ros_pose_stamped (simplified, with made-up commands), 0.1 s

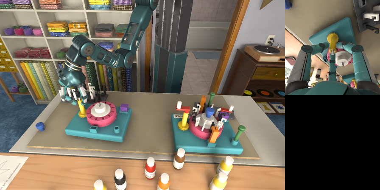R 553 230 133, -1 4 -100, -100 8 1, 26, tips 0 -21 152, 19 11 152, -19 11 152. Base. Camera 570 830 559, -39 -70 -59, -87 49 0
pose: {position: {x: 0.5526, y: 0.2296, z: 0.1325}, orientation: {x: -0.679, y: 0.734, z: 0.016, w: 0.010}}
gripper: {position: 0.0260}
thumb: {thumb_x: 0.0000, thumb_y: -0.0212, thumb_z: 0.1520}
index: {index_x: 0.0185, index_y: 0.0107, index_z: 0.1522}
middle: {middle_x: -0.0185, middle_y: 0.0107, middle_z: 0.1523}
base: {forward: 0.0000, left: 0.0000, turn_left: 0.000}

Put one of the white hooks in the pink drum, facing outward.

pose: {position: {x: 0.5526, y: 0.2296, z: 0.1365}, orientation: {x: -0.679, y: 0.734, z: 0.016, w: 0.010}}
gripper: {position: 0.0266}
thumb: {thumb_x: 0.0000, thumb_y: -0.0209, thumb_z: 0.1520}
index: {index_x: 0.0193, index_y: 0.0106, index_z: 0.1522}
middle: {middle_x: -0.0189, middle_y: 0.0103, middle_z: 0.1524}
base: {forward: 0.0001, left: 0.0000, turn_left: 0.000}
